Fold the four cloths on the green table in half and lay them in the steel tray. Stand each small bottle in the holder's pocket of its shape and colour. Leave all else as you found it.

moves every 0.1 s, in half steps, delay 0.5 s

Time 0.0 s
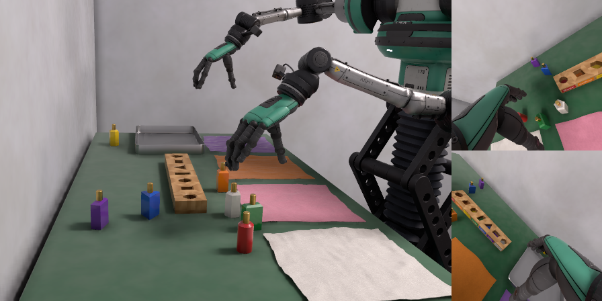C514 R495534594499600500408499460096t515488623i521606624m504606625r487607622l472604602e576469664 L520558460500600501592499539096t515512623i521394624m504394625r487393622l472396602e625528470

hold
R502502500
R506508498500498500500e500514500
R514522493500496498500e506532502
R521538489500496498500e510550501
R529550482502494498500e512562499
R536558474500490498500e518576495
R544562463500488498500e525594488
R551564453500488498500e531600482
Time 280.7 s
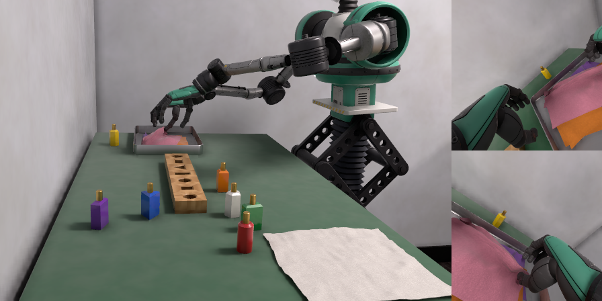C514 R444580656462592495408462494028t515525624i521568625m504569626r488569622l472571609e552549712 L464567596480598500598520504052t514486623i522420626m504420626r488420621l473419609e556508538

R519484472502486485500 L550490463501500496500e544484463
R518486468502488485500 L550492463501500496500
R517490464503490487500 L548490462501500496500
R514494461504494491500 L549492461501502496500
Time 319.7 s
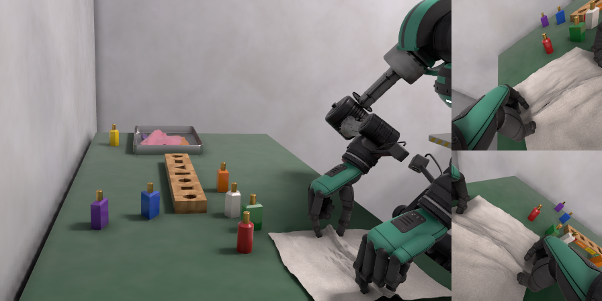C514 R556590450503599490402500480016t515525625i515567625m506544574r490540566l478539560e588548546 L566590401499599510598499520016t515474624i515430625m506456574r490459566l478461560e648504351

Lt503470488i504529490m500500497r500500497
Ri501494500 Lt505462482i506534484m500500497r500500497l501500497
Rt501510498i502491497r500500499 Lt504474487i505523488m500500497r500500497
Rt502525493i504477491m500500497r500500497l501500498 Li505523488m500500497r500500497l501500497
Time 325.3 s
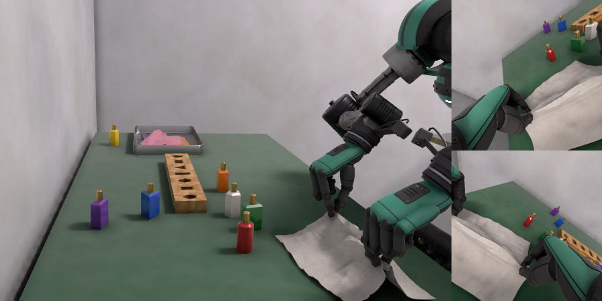C514 R556579450502599490402500480000t515536625i518546624m506545563r490543556l478542551e586547545 L566579401500599510598498520000t516458622i517444624m507455562r490457556l478458551e652500350

R501466502501502502500 L499466502
R499468502501500504500 L497466503501500504500
R497468505499500504500 L498466507499500504500
R496468507499500504500 L496468507499500504500
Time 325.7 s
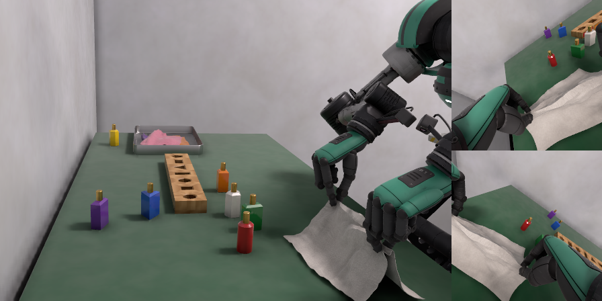C514 R556573450501599489402498480000t515536625i518546624m506545563r490543556l478542551e584545544 L566573401497599510598501520000t516458622i517444624m507455562r490457556l478458551e655498350

R495468510499500504500 L494468508499500504500
R495468510499500504500 L495468510499500504500
R495468510499500504500 L495468510499500504500
R495468510499502504500e487486504 L493466510499500504500
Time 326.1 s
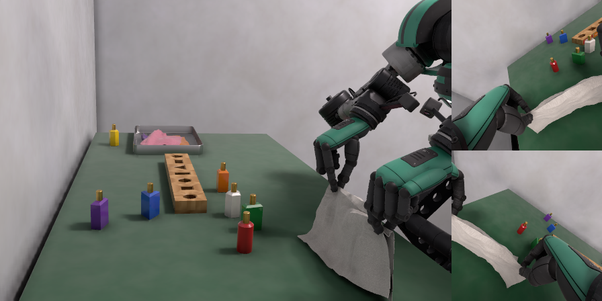C514 R556566451498599489402496481000t515536625i518546624m506545563r490543556l478542551e582544543 L565566402494599510598504519000t516458622i517444624m507455562r490457556l478458551e657496350

R494472508499502504500 L494470508499500504500
R495478505 L495478505
R497486505501500502500 L497486503
hold
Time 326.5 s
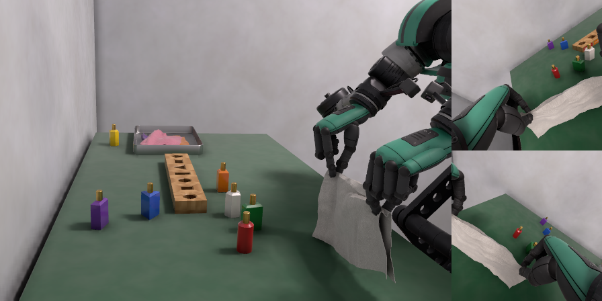C514 R555559452495599488402493481000t515536625i518546624m506545563r490543556l478542551e581542544 L564559403491599509598507519000t516458622i517444624m507455562r490457556l478458551e657495350

R500498500
hold
hold
hold
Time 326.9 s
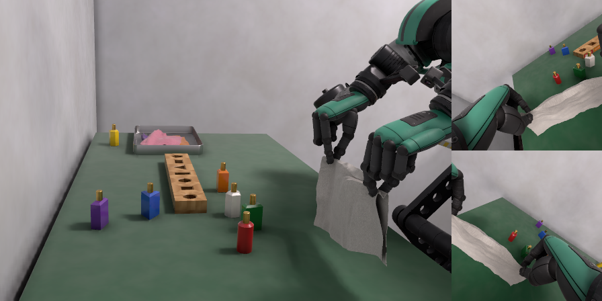C514 R554553454492599488402490482000t514536625i518546624m506545563r490543556l478542551e579540544 L563553405488599508598510519000t516458622i517444624m507455562r490457556l478458551e657495350

B500499500
B500494500
B500488500
B501481500
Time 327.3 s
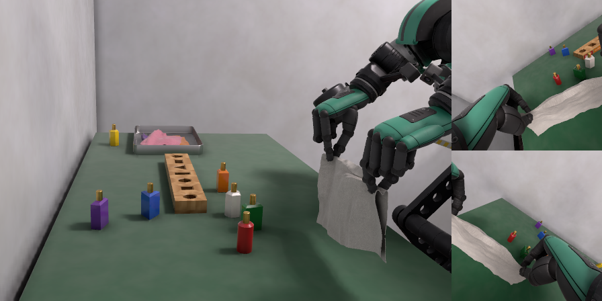C514 R554552454492599488402489482000t514536625i518546624m506545563r490543556l478542551e578540544 L563552405488599508598510519000t516458622i517444624m507455562r490457556l478458551e657495350

L500498506498500501500 B501475499
B501469499
B501464499
B502459500
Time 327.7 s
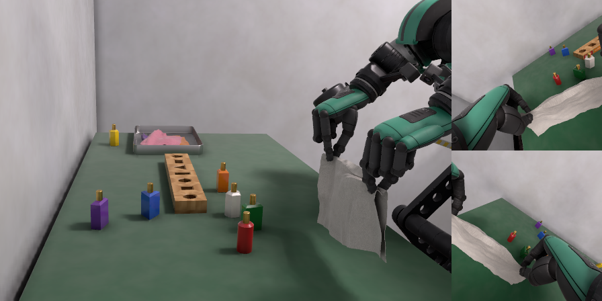C514 R554552455492599488402489482000t514536625i518546624m506545563r490543556l478542551e578540545 L563552406488599509598510519000t516458622i517444624m507455562r490457556l478458551e656495351

B502454499
B502449499
L499498504 B502445499
B502441499
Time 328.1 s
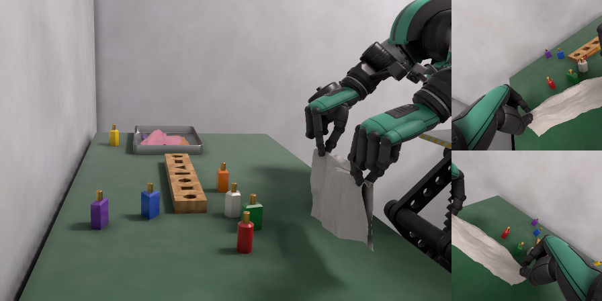C514 R551552465492599488402490482000t514536625i518546624m506545563r490543556l478542551e576540555 L560552416488599508598510518000t516458622i517444624m507455562r490457556l478458551e654495361

B502438499
B502436499
B502435499
B502434498
